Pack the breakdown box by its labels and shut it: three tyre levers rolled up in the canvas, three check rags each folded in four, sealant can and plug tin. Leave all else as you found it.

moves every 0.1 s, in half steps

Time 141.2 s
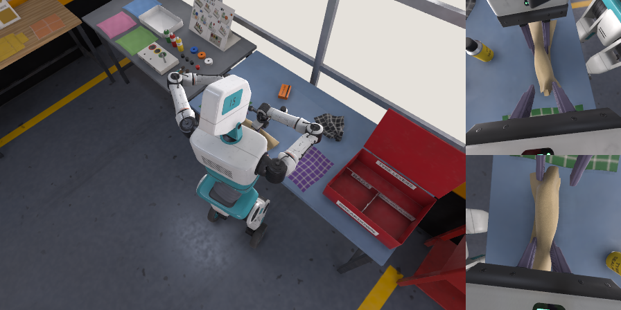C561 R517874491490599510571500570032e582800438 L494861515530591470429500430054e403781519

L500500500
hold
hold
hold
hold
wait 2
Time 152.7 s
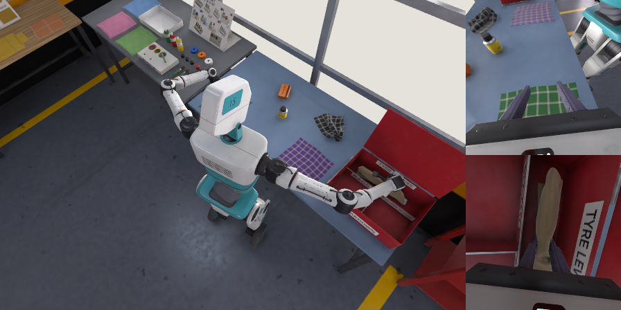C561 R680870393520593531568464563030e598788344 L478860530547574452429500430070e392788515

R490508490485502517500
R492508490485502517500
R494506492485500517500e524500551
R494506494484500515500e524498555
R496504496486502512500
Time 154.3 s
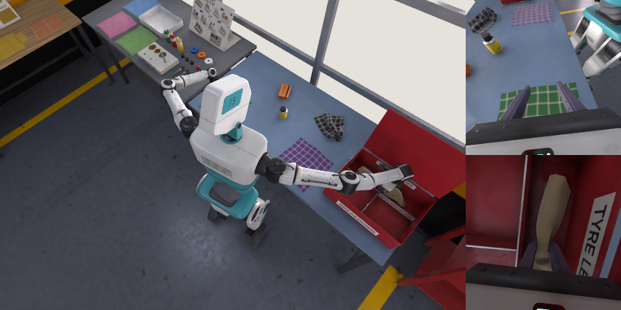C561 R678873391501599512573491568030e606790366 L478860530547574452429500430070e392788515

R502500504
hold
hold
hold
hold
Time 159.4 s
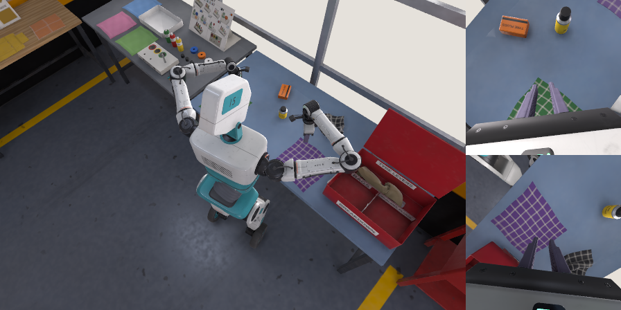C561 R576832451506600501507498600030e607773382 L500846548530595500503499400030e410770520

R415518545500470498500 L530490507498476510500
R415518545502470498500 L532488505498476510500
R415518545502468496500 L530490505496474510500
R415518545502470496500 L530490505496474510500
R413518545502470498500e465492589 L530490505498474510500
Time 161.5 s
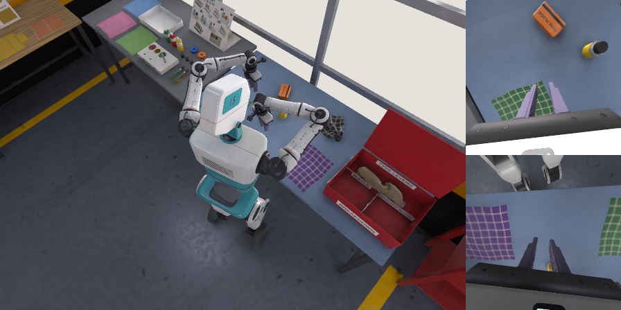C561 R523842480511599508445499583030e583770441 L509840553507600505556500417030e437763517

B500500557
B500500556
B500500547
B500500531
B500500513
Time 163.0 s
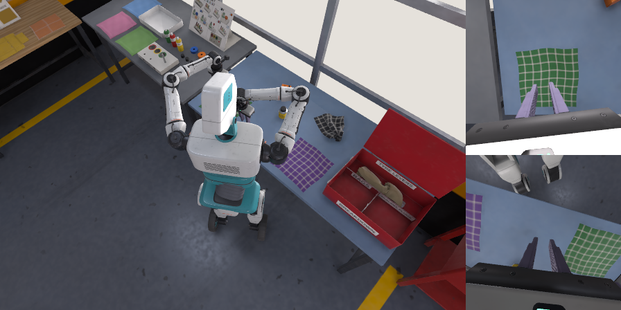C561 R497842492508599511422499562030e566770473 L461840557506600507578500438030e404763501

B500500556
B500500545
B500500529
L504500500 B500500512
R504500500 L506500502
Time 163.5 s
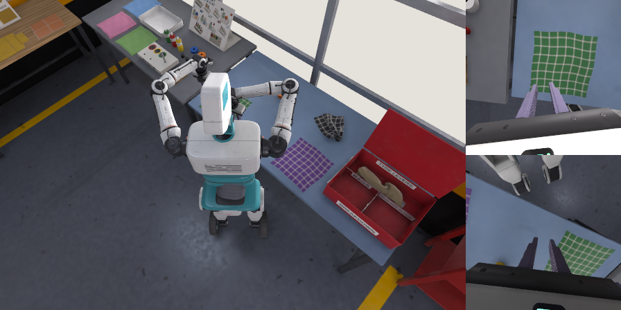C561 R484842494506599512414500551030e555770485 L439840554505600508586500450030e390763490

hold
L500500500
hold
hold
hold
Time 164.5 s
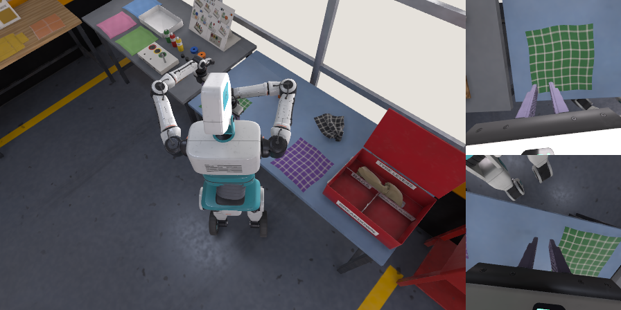C561 R482845497507599510427498569030e552771486 L438843554505600507573501432030e390765490

R482518515498536504500 L490520496500536502500
R482516513500536504500 L490518498500536502500
R484516513500536504500 L490518496500536502500e494508500
R484518513500534502500 L490518496500534502500e496506500
R484518515500534502500 L490518496500534502500e494508500
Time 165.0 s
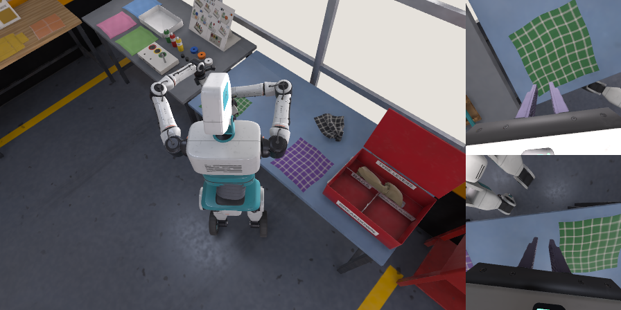C561 R477850500508599507455497589030e547775488 L435849553505600505546502411030e387768490

R484516515500534504500 L490520496498536502500
R484516515500536504500 L490518498500536502500
R484518513500536504500 L490518498500536502500
R482518513500534504500 L490518496500534502500
R482516515500534502500 L490518496500534502500
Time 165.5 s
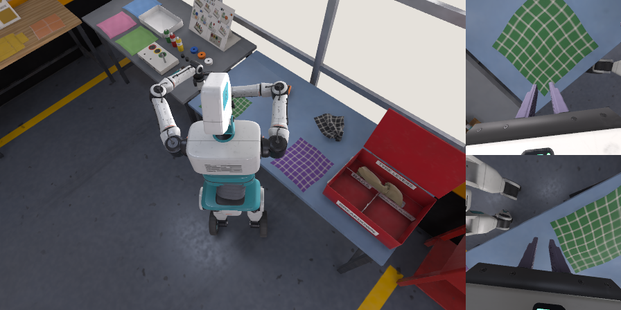C561 R473854504506600504484497599030e543778489 L433853552504600503516502401030e386772491

R484516515500536502500 L490518496500536502500
R484518513500536504500 L488518498500536502500e498506500
R484518513500534504500 L490518498500534502500
R482516515500534504500 L490518498500534502500
R482516515500536504500 L488518496500536502500
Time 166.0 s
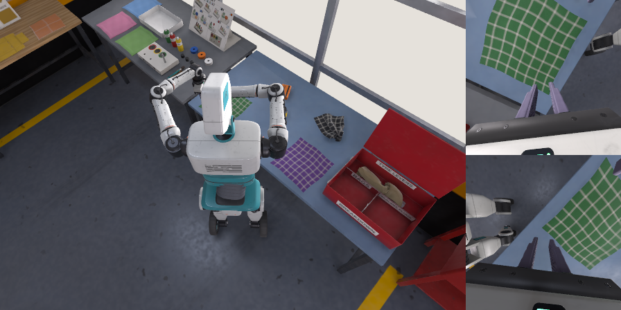C561 R469859508505600502518497598030e538782490 L430858552503600501482502402030e385775491

R484518513500536502500 L488518496500536502500
R484516513500534502500 L490518496500536502500
R482516515500534504500 L490520496500534504500
R482518515500536504500 L490518498500534502500
R482518515500536504500 L492518498500536502500e500502500
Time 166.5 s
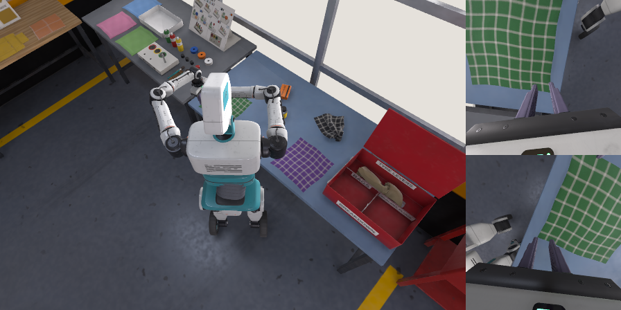C561 R464864511502600500550499586030e534785490 L427863551502600500450501413030e383779491

R484516515500534502500 L490520496500536502500
R484522513500532502500 L492522496500532502500
R486528510500528502500 L490530498500526502500
R492534506502516502500 L494534500500516502500
R496534502502506502500 L498534500500508500500
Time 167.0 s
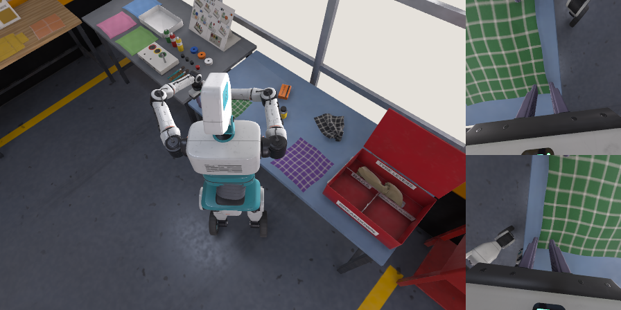C561 R461871514501600500571500570030e530790490 L424871550500600500429500430030e383782491

R498522500 L500522500
hold
R500500500500500500500
hold
L500500500
R500504500 L500504500
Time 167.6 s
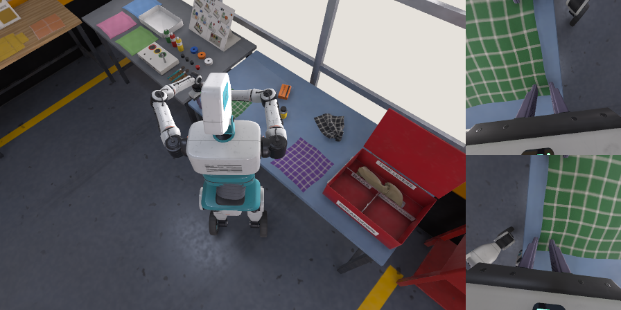C561 R460873515500600500572500569030e530791490 L424874550500600500428500431030e383783491

R502508500 L500508498
R502510502 L500510498
R502510502 L500508500
L500506500
hold
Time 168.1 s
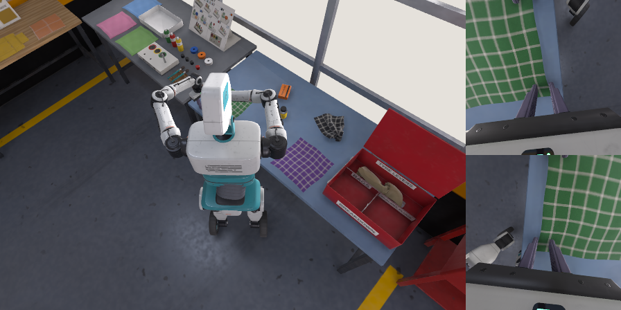C561 R461875515500600500572500569030e530792490 L424875550500600501428500431030e384784491

L500506500498500500500
hold
hold
R504506504500502500490 L504506504500500500490
R508506508500502500490 L508506508500500500490
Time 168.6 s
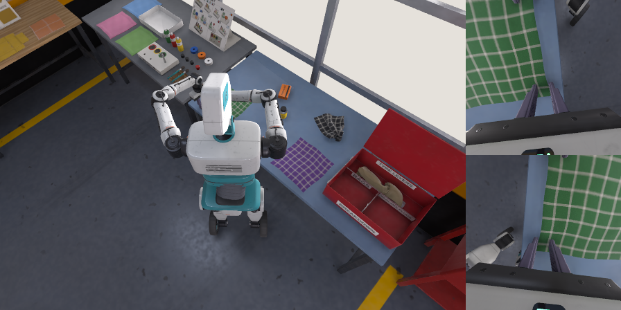C561 R461875515500600500572500569030e530792490 L425875550500600500428500431030e384784491

R512506512500500500490 L510506510498500500490
R512506512 L510506510498500500490
R506506508498500500490 L506506506500500500490
R502506504498500500490 L502506502500500500490
R502506500500500500492
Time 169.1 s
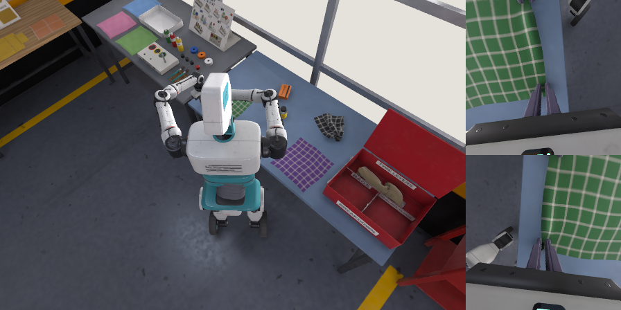C561 R463875517500600500572500569009e531792490 L427875552500600500428500431011e387785492

R502506500500500500495 L500506500500500500494
L498506500500500500494
L498506500
hold
hold
R500500500 L496502498500500500529
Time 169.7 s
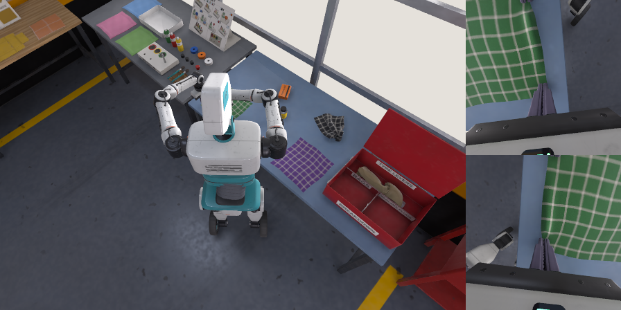C561 R463875517500600500572500569003e531792490 L427875552500600500428500431001e387785492

R502496500 L494498496
R500492500 L494494496
R500488500 L496490496
R500488500 L496488496
R502490500 L496490496
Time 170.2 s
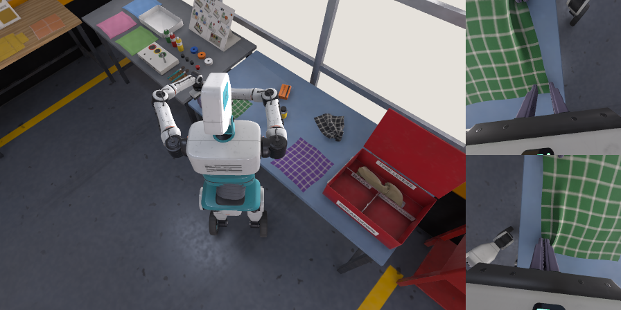C561 R463873517500600500572500569002e531791490 L425873551500600500428500431030e385784492

R500494500 L498494498
hold
hold
hold
R502498500500500500526 L504502500498500500497
R502496498 L506502498
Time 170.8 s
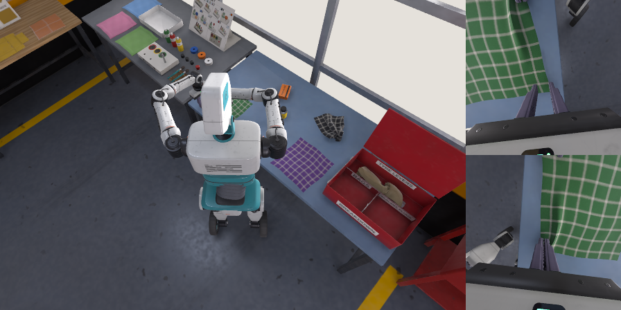C561 R463872517500600500572500569002e532790490 L425872551500600500428500431030e385783492

R502496498 L508502498
L508502500
R502496500 L508502500
R502496500502498500500 L506502500
L504500498
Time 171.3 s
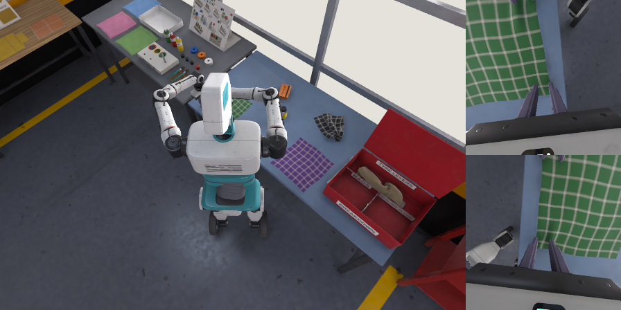C561 R463870517500600500572500569028e532789490 L427873550500600499428499431027e386784492

Le504490502
L500500500
hold
hold
hold
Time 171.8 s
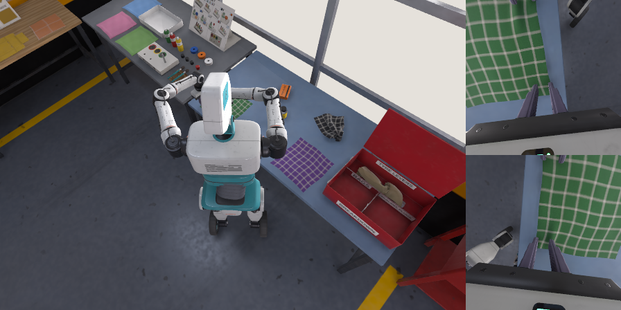C561 R463871517500600501572500570028e533789490 L428873550500600499428499431027e386782492

R500510498 L500506500
R498520498 L500512500
R498524500498502500500 L500514500
R498520500 L500512500502500500500
R500512500
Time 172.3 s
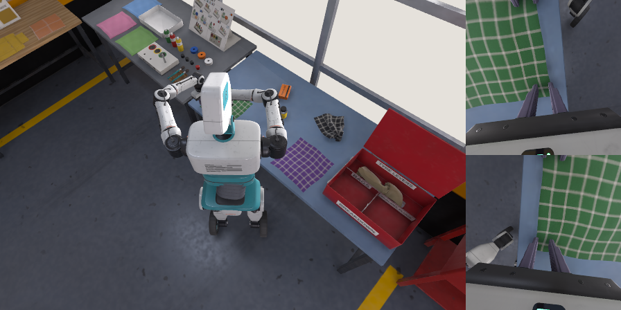C561 R463875516500600500572500569028e531792490 L428875550500600500428500431027e386784492

R500506500
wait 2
R500506500500500500490 L500508500500500500490
R500506500500500500490 L500508500500500500490
R500506500500500500490 L500508500498500500490
hold
R500506500500500500491 L498508500500500500490
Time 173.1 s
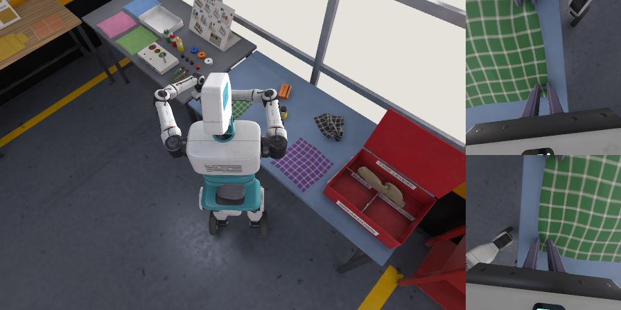C561 R463875516500600500572500569019e531792490 L428875550500600500428500431018e387784492

R500506500500500500491 L498508500500500500491
R500506500500500500491 L498508500500500500491
R502506500498500500495 L498508500500500500491
R502506500498500500495 L498508500500500500495
R502506500500500500495
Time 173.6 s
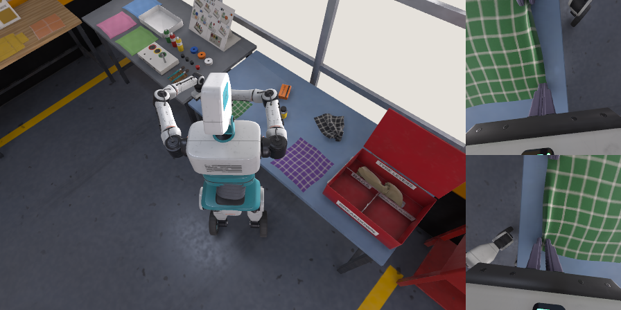C561 R463875516500600500572500569011e531792490 L428875550500600500428500431000e386784492

hold
hold
hold
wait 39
L500504500500500500540
L500500502500500500540
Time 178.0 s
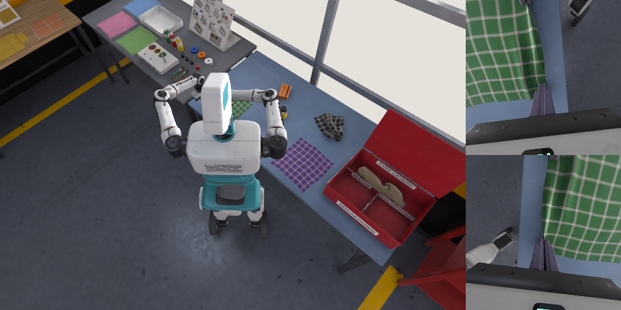C561 R463875516500600500572500569003e532792490 L428875550500600500428500430000e386784492

L502498502498500500540
L502494502498500500540
L502492502500500500540
L500492504500500500523
hold
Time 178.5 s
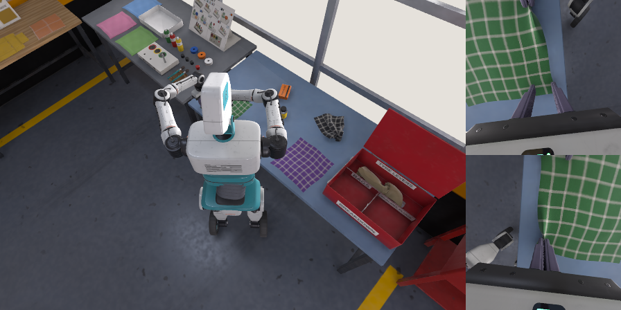C561 R463875516500600500572500569003e532792490 L428873551500600499428500431042e387783492

hold
hold
L502506498
L502512496502500500500
L500514494
L500514494
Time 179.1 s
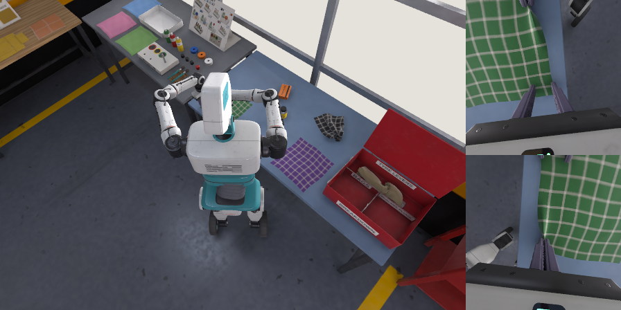C561 R463875516500600500572500569003e532792490 L428875550500600500428500431042e386784492

L500510496
hold
hold
L500510498498502498494
hold
L500510498500500500500
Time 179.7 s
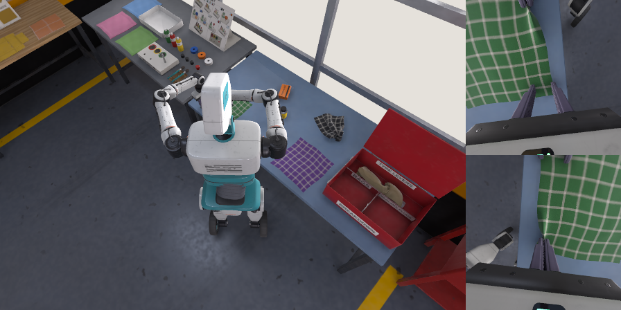C561 R463875516500600500572500569003e532792490 L428875550500600500427500431042e386784492

hold
L500510498
hold
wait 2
L500510498500500498493
hold
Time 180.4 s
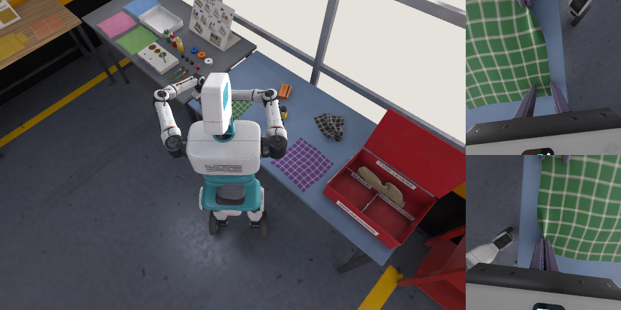C561 R463875516500600500572500569003e532792490 L428875550500600501428501431036e386784492

hold
L500510498498500500504
hold
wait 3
L500510500500500500497
hold
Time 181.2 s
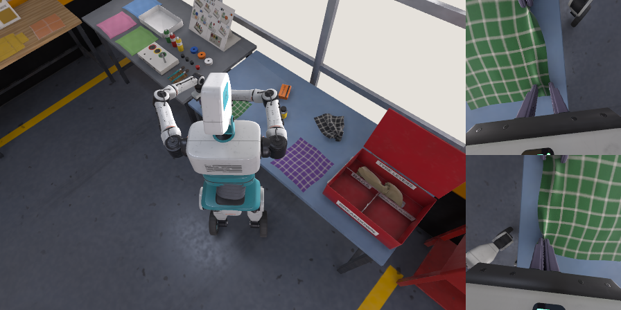C561 R463875516500600500572500569003e532792490 L428875550500600500428500431030e386784492

hold
L500510498500500500490
L500510498500500500490
L500510500498500500490
L500510500498500500491
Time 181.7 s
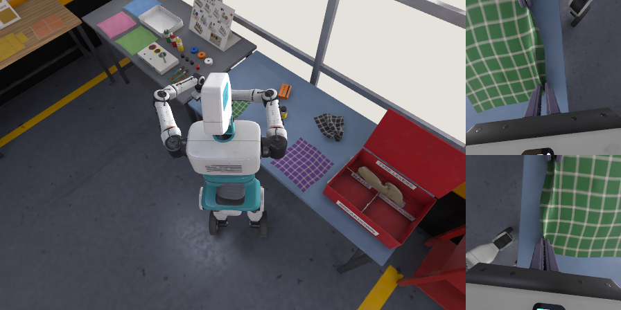C561 R463875516500600500572500569003e532792490 L428875550500600500428500431010e386784492

L500510500500500500495
hold
hold
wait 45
R502496502 L498502500
R502486502 L500492500
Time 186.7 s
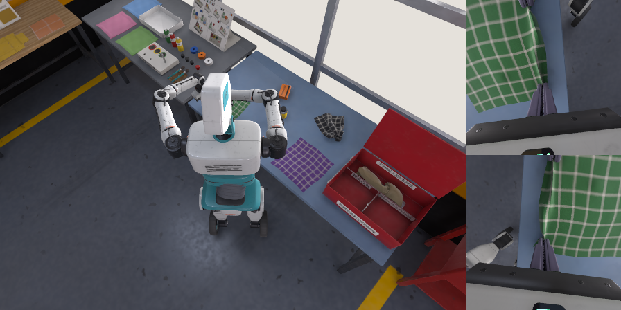C561 R463874516500600500572500569003e532791490 L429875550500600500428500431003e386784492

R500478502 L500484502
R502476498 L500478504
R502476498 L502478504
R500478500 L502480504
R500486500 L500488502
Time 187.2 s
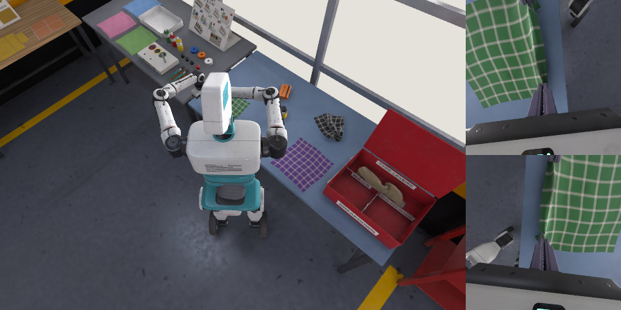C561 R463868516500600500573500569003e533788490 L429869551500600500428500431003e386782492

hold
hold
hold
R506486504500500498500 L506486506502500498500
R512470510 L512470512
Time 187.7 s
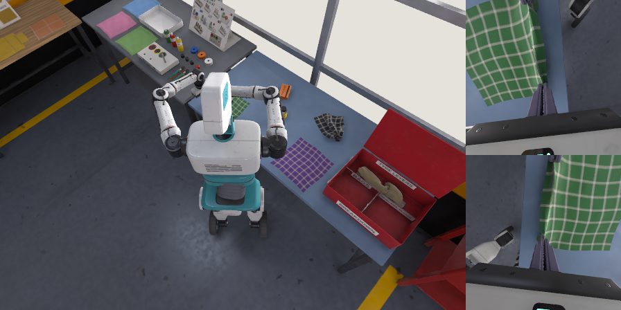C561 R464865517500600500572499569003e533787490 L430867551501600501428501431003e386781492

R519452515502500496500 L519454517502500498500e516478503
R523442519504500496500 L525444523504500496500e518472503
R525436519504500496500 L525440523504500496500
R525436519504500494500 L527438523504500496500
R523438517504500494500 L527438521506500496500
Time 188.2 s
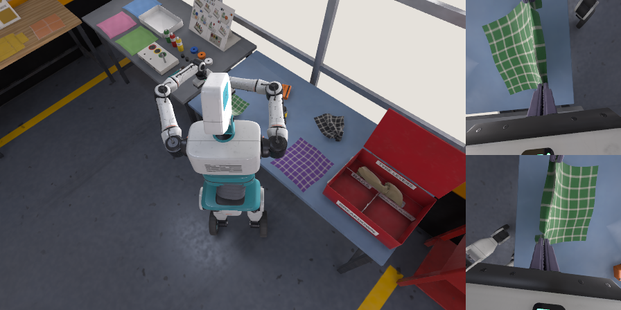C561 R470851522504600503572495569003e536778490 L436853557504600504428506431003e391775493

R523436515504500496500 L525438517506500496500
R524436513504500494500 L524436513504500496500
R524436509506500494500 L524436511506500494500e512470500
R524436509506500494500 L524436509506500494500e510466496
R524434507506500494500 L524436507506500494500
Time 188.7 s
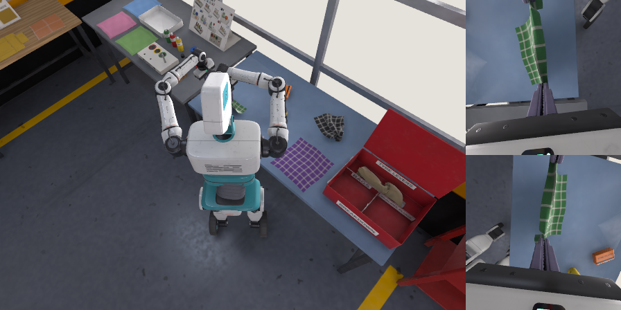C561 R477831525509599509572487568003e539768488 L443833560510599509428513431003e394768492

R528436503504500494500 L526436503506500496500
R530438495504500494500 L528438495504500496500
R531444483 L531444481
R535452469 L535452469502500498500
R537460457 L537462459e498468488
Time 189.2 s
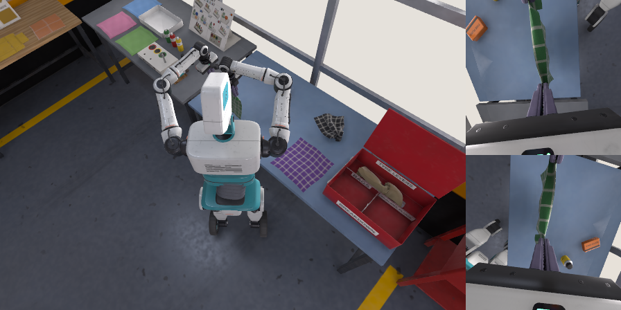C561 R486816521512599512571483568003e545759485 L452818556513598512429518432003e395761491

R534468451e545476480 L534470451498500502500
R532478443496500502500e547480480 L532478443496500504500
R532488439492500504500 L530488439494500504500
R528496435492500504500 L528496437494500506500
R526498435492500506500 L526500435492500506500
